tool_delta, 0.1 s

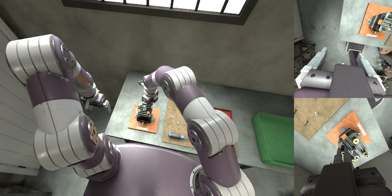R 19 745 442, 0 100 0, -65 0 -76, 9. L -250 638 348, 0 100 -1, 98 0 -20, 94. Base. Camera 1722, 0 84 55, 100 0 0

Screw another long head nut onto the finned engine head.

R500500500501499523491 L500500500 B500500500
